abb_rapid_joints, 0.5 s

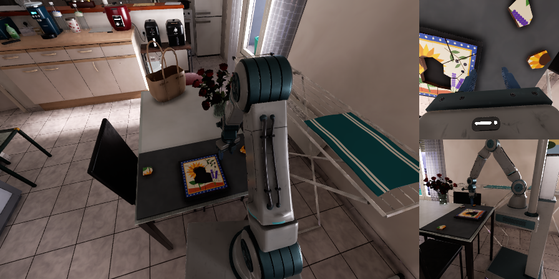R joints -10 31 -6 118 6 30 -32, 498 40 828, 0 0 -100, 52 -86 0, 58. Torso joints 480. Base. Camera 3 147 1490, 68 -3 -74, -4 -100 0
MoveAbsJ [-10.1,31.5,-5.9,118.4,6.5,30.2,-31.7], vmax, fine, tool0;
g_MoveTo 57.9;
Set_torso [479.6];
Set_base [0.0,0.0,0.0];

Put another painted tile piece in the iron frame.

MoveAbsJ [-7.9,39.9,-18.6,106.5,19.5,36.6,-0.6], vmax, fine, tool0;
